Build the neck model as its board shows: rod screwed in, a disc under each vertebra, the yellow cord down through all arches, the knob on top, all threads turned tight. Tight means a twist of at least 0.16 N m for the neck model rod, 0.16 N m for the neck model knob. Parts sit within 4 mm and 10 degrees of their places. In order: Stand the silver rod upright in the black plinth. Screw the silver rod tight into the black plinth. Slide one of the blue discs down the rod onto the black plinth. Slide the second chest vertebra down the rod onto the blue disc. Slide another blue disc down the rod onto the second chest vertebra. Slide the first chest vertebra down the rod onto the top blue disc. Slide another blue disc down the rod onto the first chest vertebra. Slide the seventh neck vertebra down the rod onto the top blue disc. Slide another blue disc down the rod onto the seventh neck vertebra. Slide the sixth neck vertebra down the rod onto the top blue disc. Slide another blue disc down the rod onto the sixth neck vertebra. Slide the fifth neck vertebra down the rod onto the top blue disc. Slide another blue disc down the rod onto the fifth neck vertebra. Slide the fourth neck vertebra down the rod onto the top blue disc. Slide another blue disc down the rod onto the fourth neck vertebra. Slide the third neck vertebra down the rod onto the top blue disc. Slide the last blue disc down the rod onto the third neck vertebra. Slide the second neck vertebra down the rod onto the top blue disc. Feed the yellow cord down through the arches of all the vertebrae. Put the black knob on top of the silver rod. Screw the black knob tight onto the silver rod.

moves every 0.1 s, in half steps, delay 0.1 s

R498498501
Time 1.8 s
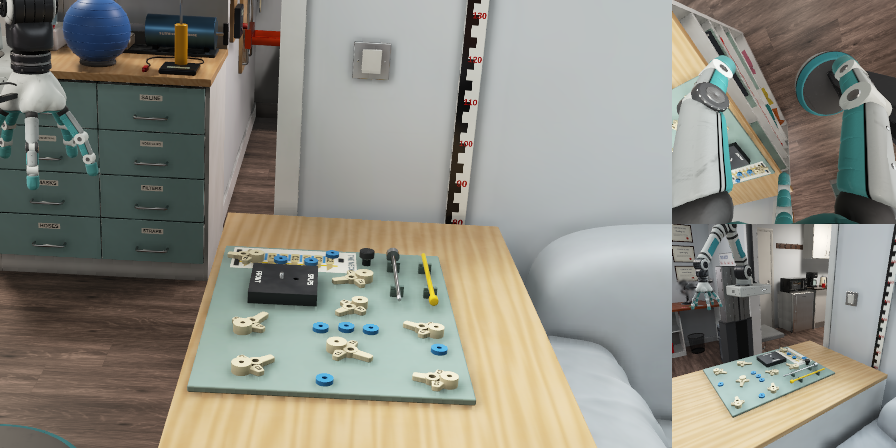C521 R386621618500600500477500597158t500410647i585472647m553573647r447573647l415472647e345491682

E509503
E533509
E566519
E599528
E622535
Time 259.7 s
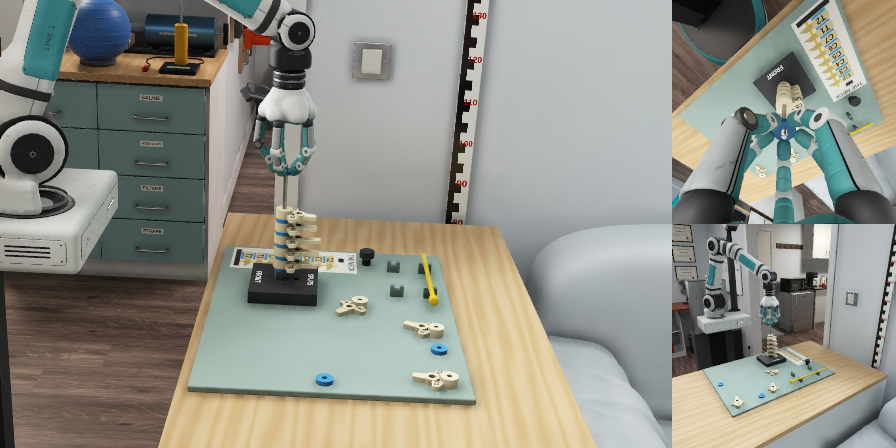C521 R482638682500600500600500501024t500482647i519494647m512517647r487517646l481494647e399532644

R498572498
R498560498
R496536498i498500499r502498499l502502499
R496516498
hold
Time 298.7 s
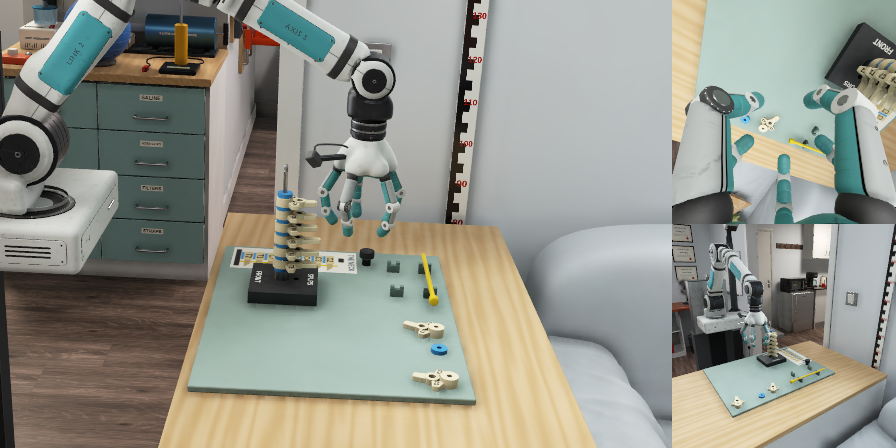C521 R521649638499600501532499595081t500451646i546485647m529539646r471539647l454485647e430546634

R563554419500412498500
R565554417500410498500
R567554417500408498500
R567556417500408498500
R567556415498408498500
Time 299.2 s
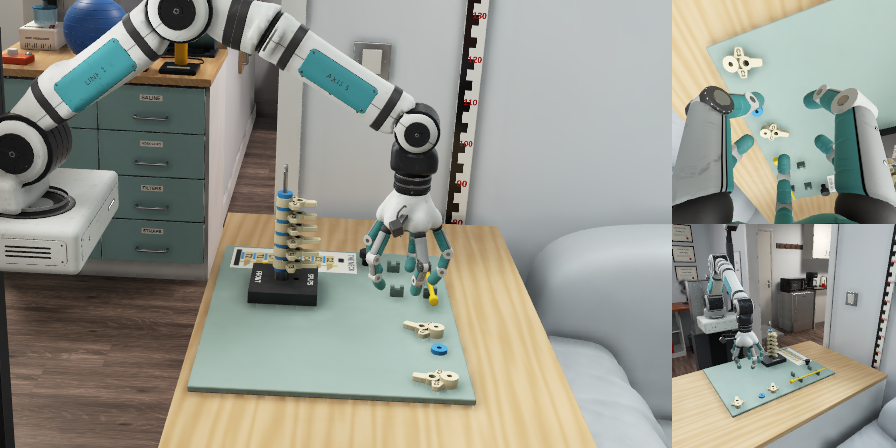C521 R539664616499600501451499587081t500451646i546485647m529539646r471539647l454485647e448564625

R563560421498414498500
R553570435500426498500
R539572453500446498500
R520558476500472498500
R506536492498490498500
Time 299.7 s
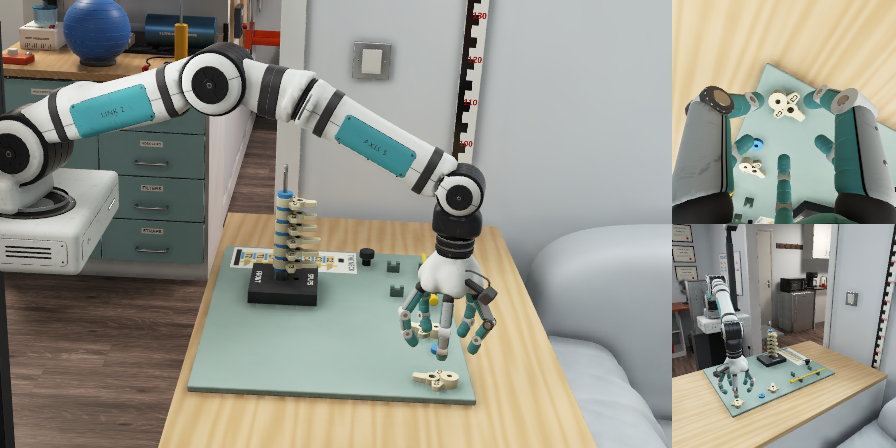C521 R554683598499600500408499539081t500451646i546485647m529539646r471539647l454485647e459587617

hold
R498502502
hold
hold
hold
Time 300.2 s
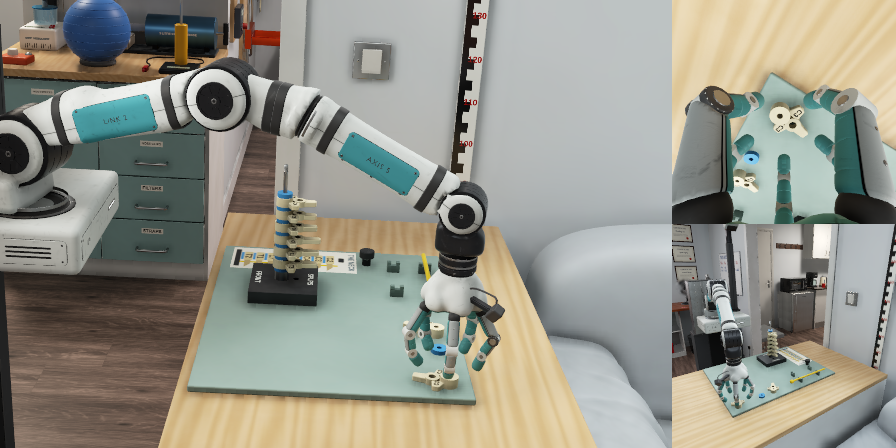C521 R554686598500600500407500537081t500451646i546485647m529539646r471539647l454485647e460588617

hold
R498496502
hold
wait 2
R498512500t500502500i497501500m498498500r502498500l503501500
R498526500t500505500i495502500m497496500r503496500l505502500
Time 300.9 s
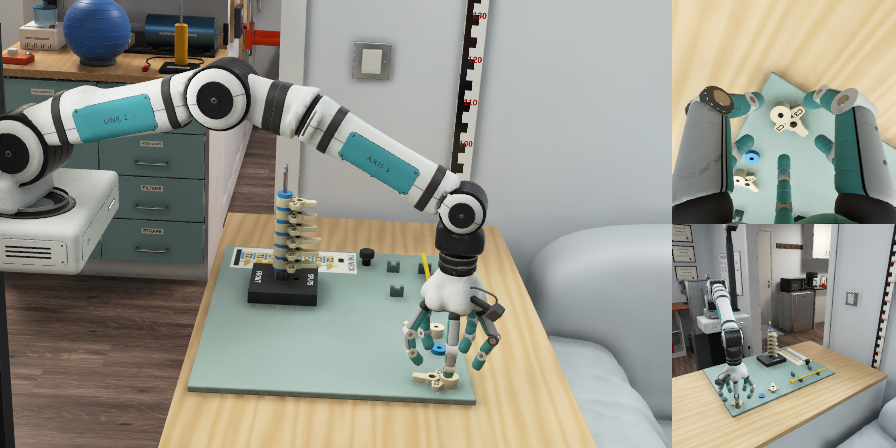C521 R554687598500600500407500537081t500452646i546485647m529539646r471539647l455485647e460589617

R498536500
R498534498t500505500i495502500m497496500r503496500l505502500
R498528498t500505500i495501500m497496500r503496500l505502500
R498516500t500505500i495501500m497496500r503496500l505501500
Rt500505500i495501500m497496500r503496500l505501500
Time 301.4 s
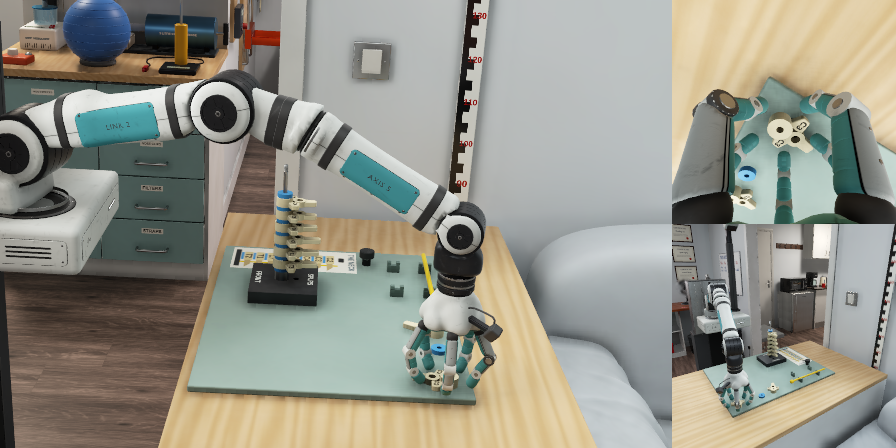C521 R554695598500600500407500537068t500459646i539487647m525534646r475534647l461488647e461593617

R498500500t500505500i495502500m497496500r503496500l505501500
Rt500505500i495502500m497496500r503496500l505502500
Rt500505500i495502500m497496500r503496500l505502500
Rt500504500i495502500m497496500r503496500l505502500
Rt500504500i495502500m497496500r503496500l505502500
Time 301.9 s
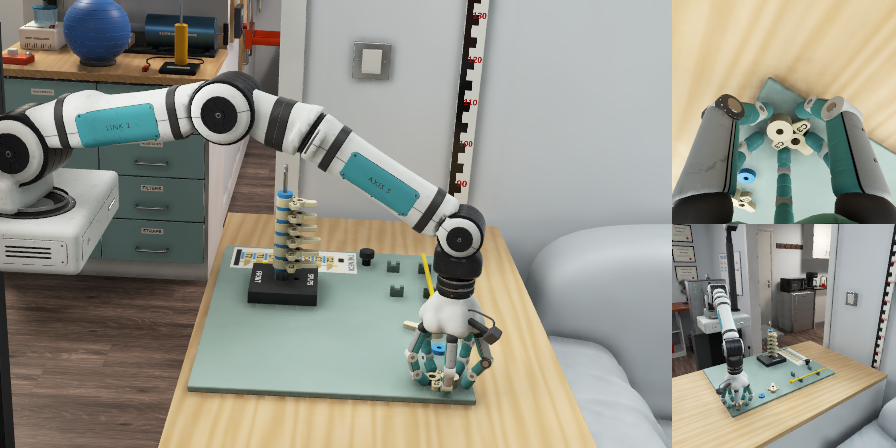C521 R554695598500600500407500537052t500467646i532490647m520528646r480528647l469490647e461594617

Rt500504500i495502500m497496500r503496500l505502500
Rt500504500i495501500m497496500r503496500l505502500
Rt500502500i495501500m497496500r503496500l505501500
Rt500499500i495501500m500500499r500500499l505501500
Ri495502500l505501500
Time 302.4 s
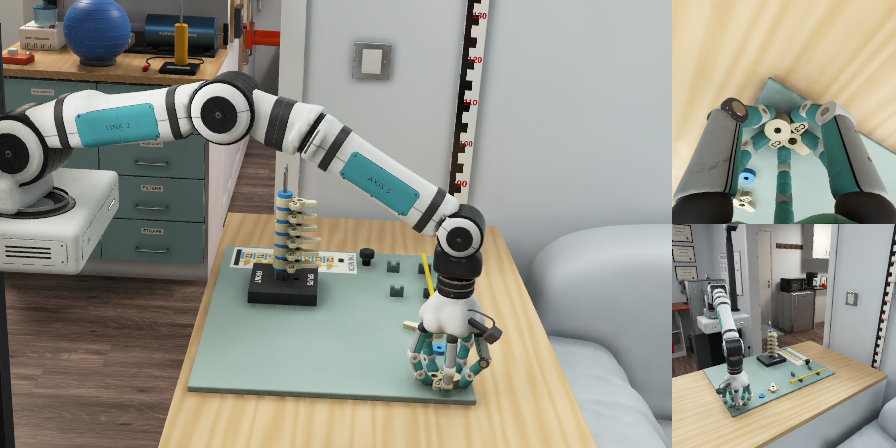C521 R554695598500600500407500537045t500469647i525492647m518524647r482525647l476492647e461594617

Ri495502500m501501500l506502500
Rt500503499i497501498m498497499r503496499l504501498
Rt500508498i492503496m494491497r506491497l508503496
Rt500511496i487504492m490487494r510487494l513504492
Rt500511495i486505492m490487493r510487493l514505492
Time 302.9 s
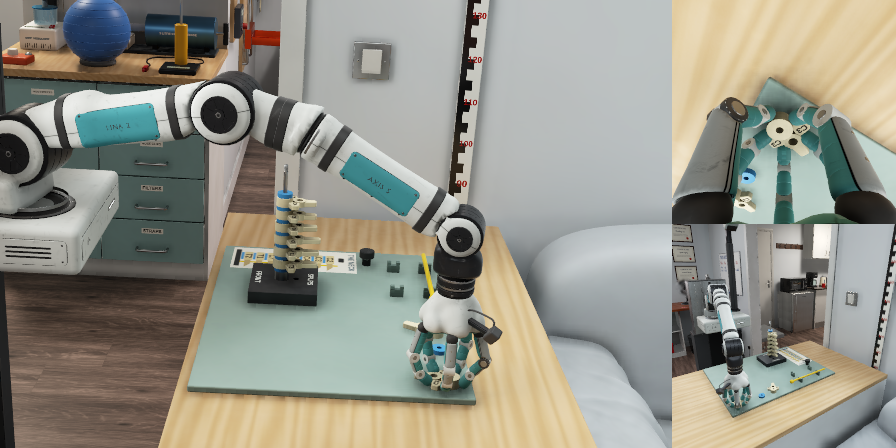C521 R554695598500600500407500537043t500470647i521493646m517524646r483523646l479493646e461594617

hold
Ri488504494l512505493
Rt500510496
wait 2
R498484500
R496464500
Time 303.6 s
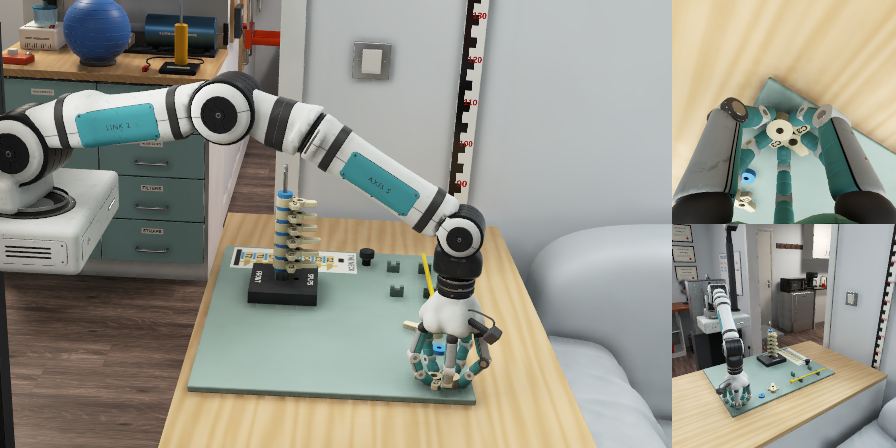C521 R554695598500600500407500537042t500471646i521493646m517524646r483523646l480493646e461593617

R492436506502504500500
R484418516502514500500
R463416543500540500500
R441426569500564500500
R429434583500576500500
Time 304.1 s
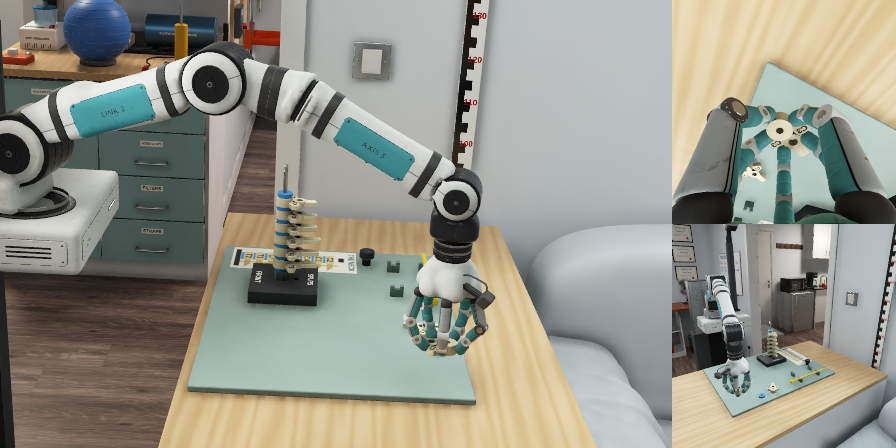C521 R550679603500600500414500550042t500471646i521493646m517523646r483523646l480493646e456579620

R425438585500580502500
R427438587500580502500
R427438587500580502500
R427438585500580500500i488503494m491487493r510487493l511504494
R427440585502580500500
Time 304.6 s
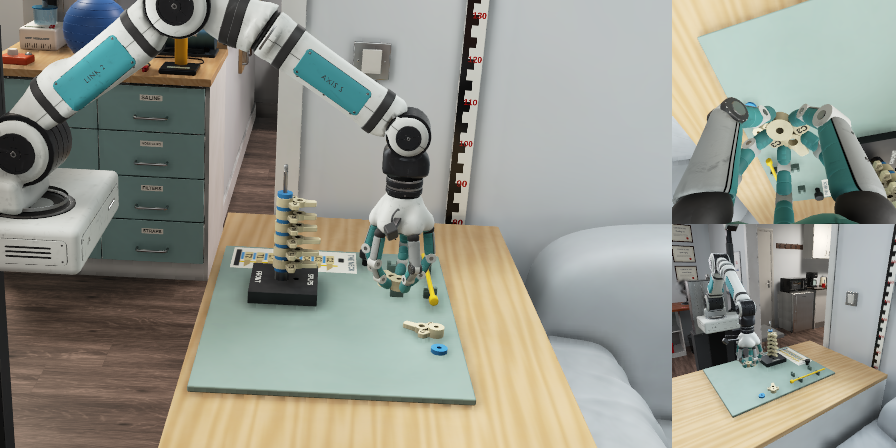C521 R529661628501600499477501597042t500471646i521493646m517523646r483523646l480493646e436551633

R427438585502580502500
R427438585502580502500
R429438585502580502500
R429440585502580502500
R429438585500580502500
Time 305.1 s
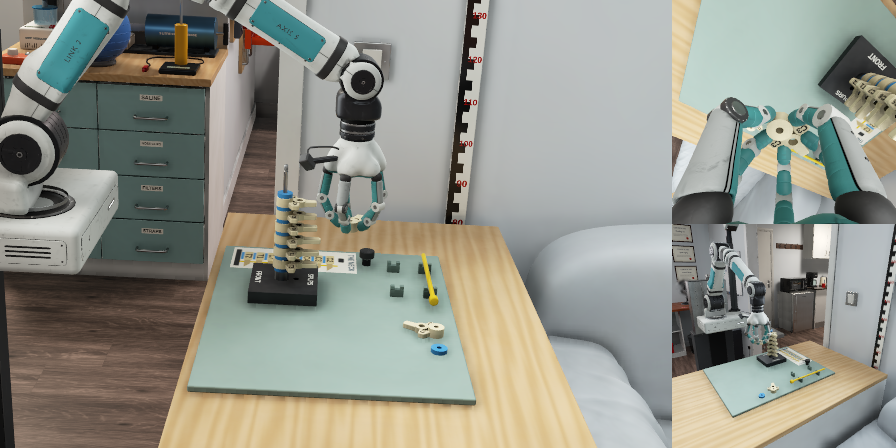C521 R510645651501600500549500587042t500471646i521493646m517523646r483523646l480493646e416538640

R427438585500580502500
R427438585502580500500
R429440583502580500500
R435452575502572502500
R447470563502560502500
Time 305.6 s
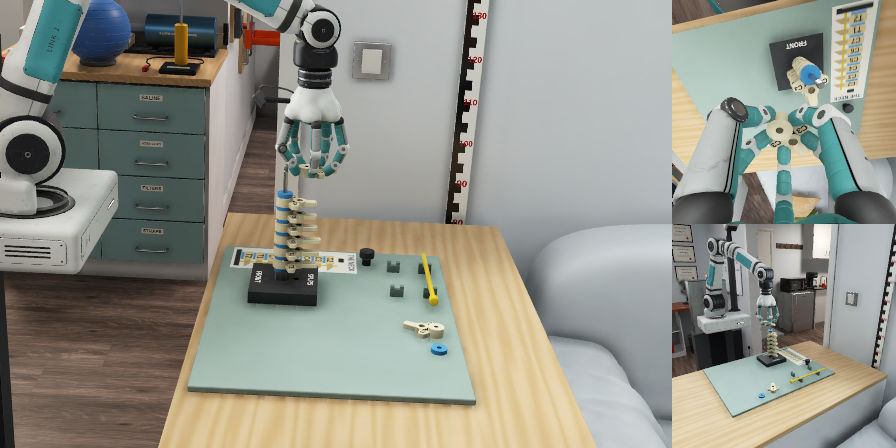C521 R491629674501600500595499531042t500471646i521493646m517523646r483523646l480493646e399532642

R465498542502540502500
R482518520500520502500
R494516506
R498504500502500500500
Ri489503495m490488493l510504495
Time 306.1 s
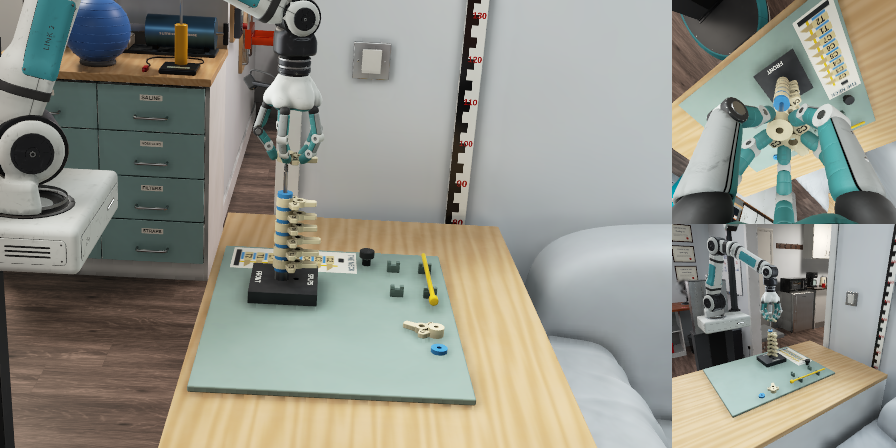C521 R484630682500600499600500507042t500471646i521493646m517523646r483523646l480493646e397532643

hold
hold
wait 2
R498498496
hold
hold
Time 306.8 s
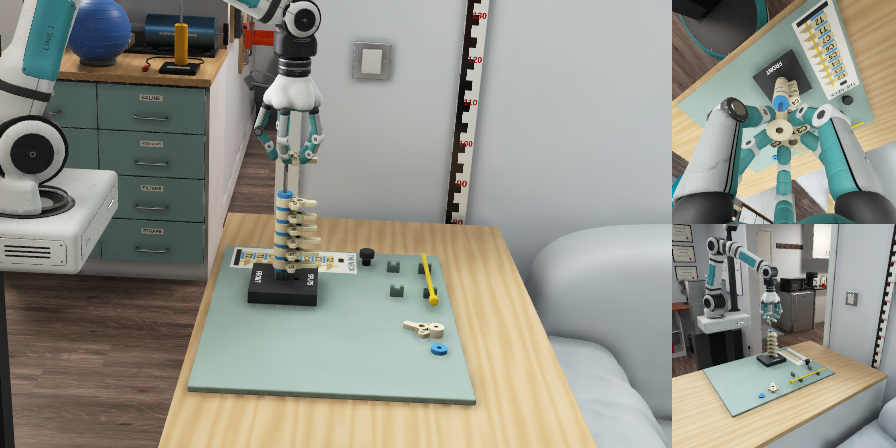C521 R484630682500600500600500507042t500471646i521493646m517523646r483523646l480493646e397532643

hold
R498500496
hold
R500500498
R500500498
hold
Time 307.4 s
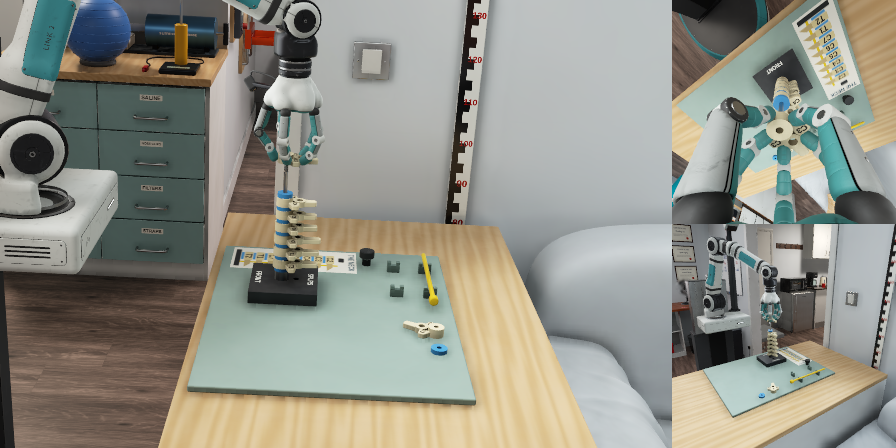C521 R485631682500600500600500507042t500471646i521493646m517523646r483523646l480493646e398532643

Rt500511495i489502495r510486492l510503495
hold
hold
R498500498
hold
R498502498
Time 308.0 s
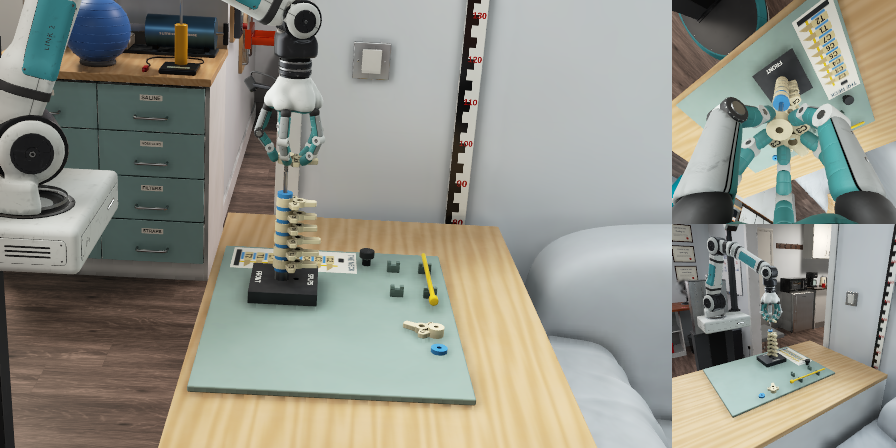C521 R485631682500600500600500507041t500470646i521493646m517523646r483522646l480492646e398532643

R496504498
R496508498
R498508498
R498512498
R498510498
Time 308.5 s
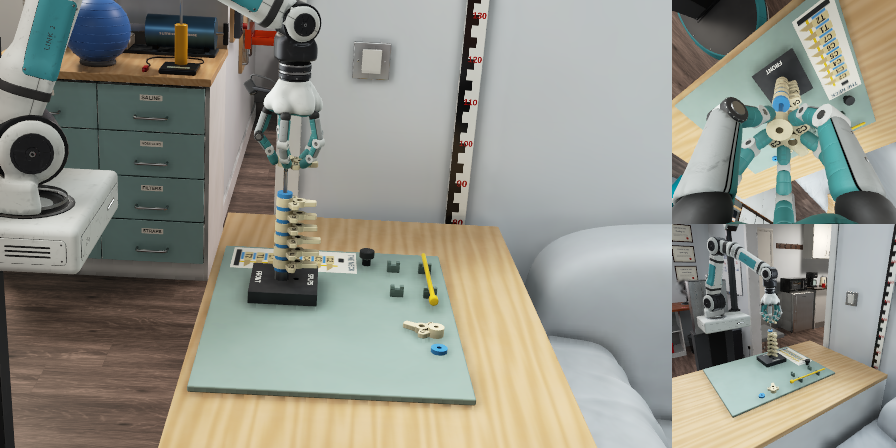C521 R485633682500600500600500507041t500470646i521493646m517523646r483522646l480492646e399532643

R496510498
R496510498
R498506498m491487493l509504496
hold
hold
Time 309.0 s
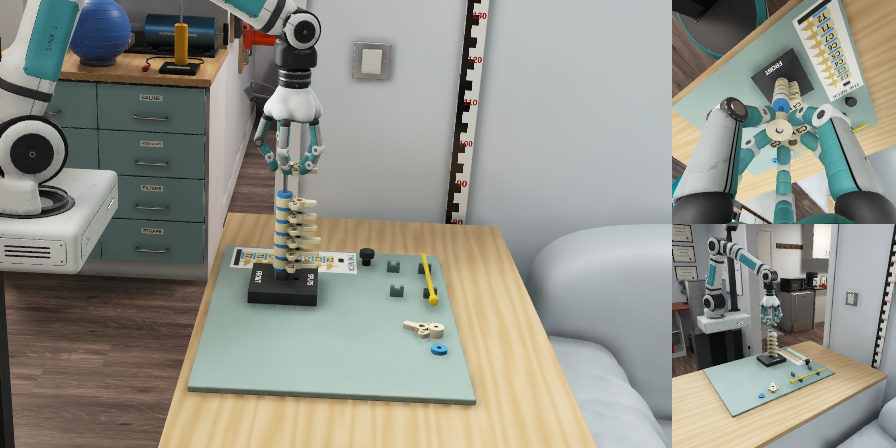C521 R485635682500600500600500507041t500470646i521492646m517523646r483522646l480492646e399532643

hold
R498500498
hold
R500500498
R500502498
R498506498
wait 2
R498502498
R498500498
R500500496
hold
R500502498
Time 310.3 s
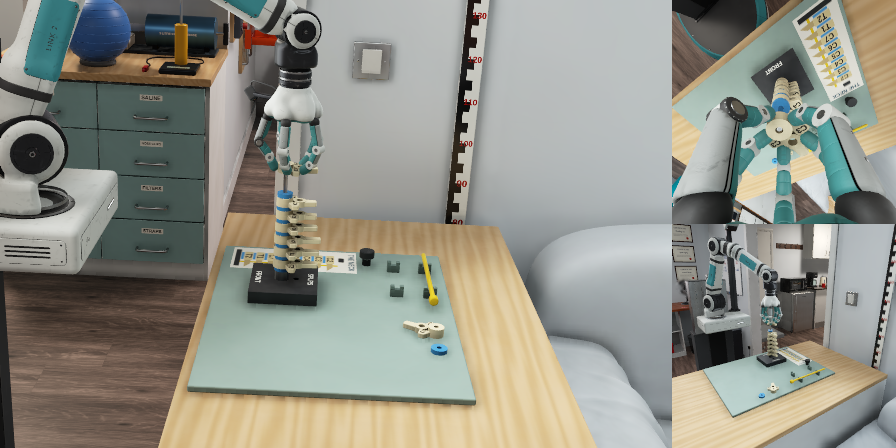C521 R485635682500600500600500507041t500470646i521492646m517523646r483522645l480492646e400533643

R498502498
R496502498
hold
Rt500512495i490502496m490488494l509503496
hold
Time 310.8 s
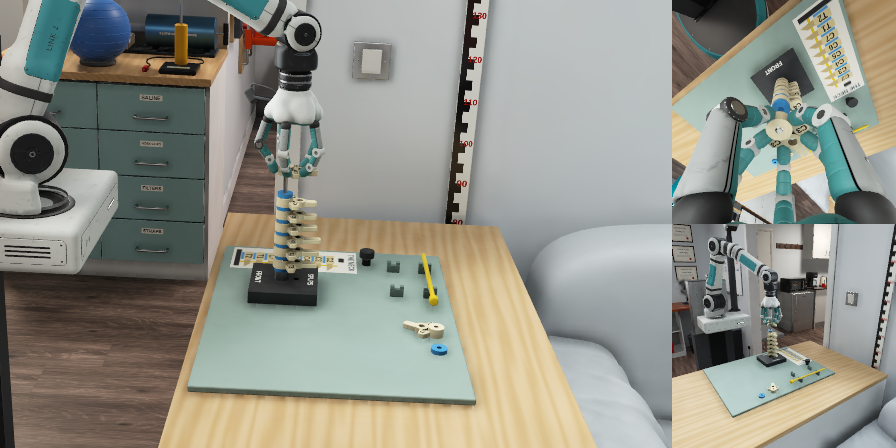C521 R485636682500600500600500507041t500470646i521492646m517523646r483522645l480492646e400533644

Rt500495500m502502500r498502500
Rt500496499i492502497l508503497
Rl508503496
Rt500495499m502502499r499503499
Rt500493500m502502499r499503499
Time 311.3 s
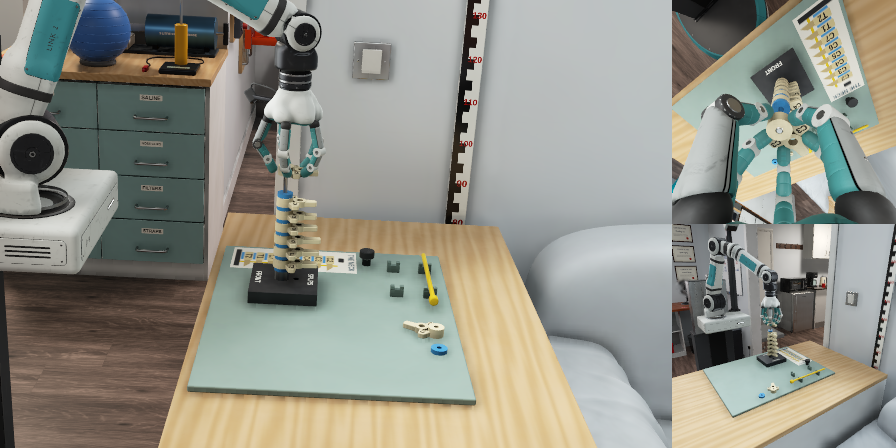C521 R485636682500600500600500507048t500466645i521493646m519525646r481525646l479493646e400533643

Rt500494501m502502499r498502499
Ri494501497m502504500r497503500l506500498
hold
hold
hold
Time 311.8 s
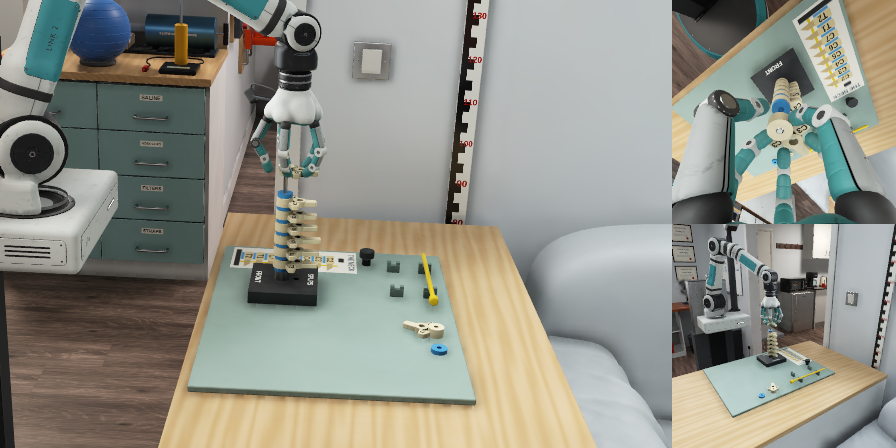C521 R485636682500600500600500507058t500460646i521493646m522529645r479528645l479493646e400532643

R498518498500502500500
R498538498500504500500
R498542498500504500500
R498532498
R498518498
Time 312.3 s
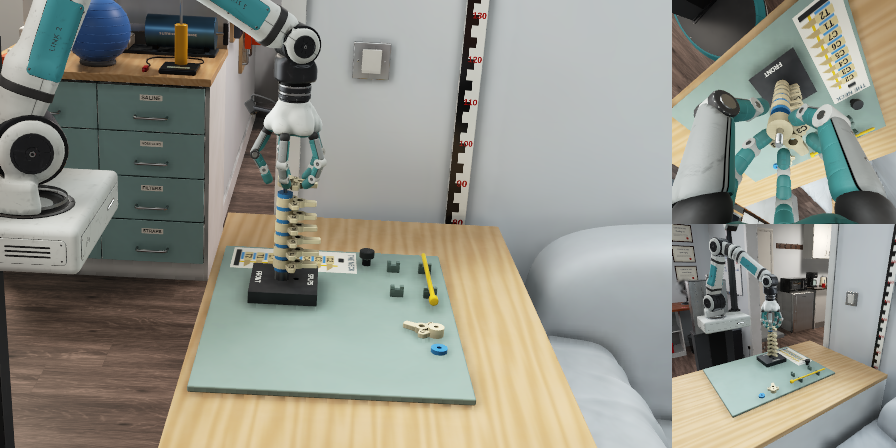C521 R485643682500600500600500505059t500460646i521493646m522529645r479529645l479493647e403534645

hold
hold
hold
Ri503499500m501501501r499502501l497499500
hold
hold
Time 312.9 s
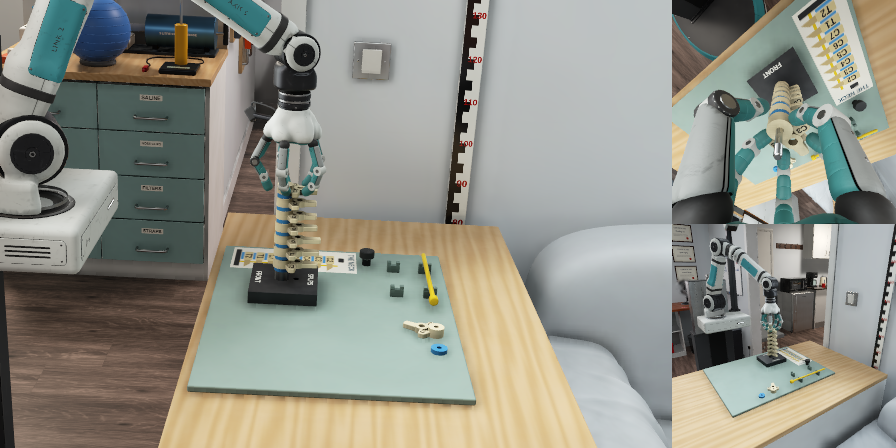C521 R485645682500600500600500505060t500460646i522493646m522530645r478530645l478492647e403534645

Ri503499500l497499500
Rm500501500
Ri503499499l497499499
Ri503499500l497499500
Ri503499500r500501501l497499500
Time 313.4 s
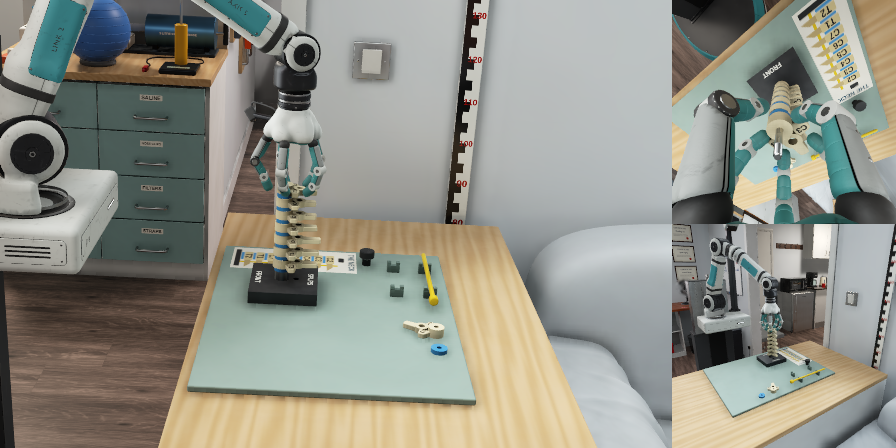C521 R485645682500600500600500505062t500460646i526491646m523531646r478531646l474491646e403534645

Ri504499501m500500501l497499500
Ri504499500l497499499
Ri504499500l497499499
Ri504499500l496499500
R498496498i505498501m499499500r501499500l493498502
R498482498t500499500i503499500l495499501
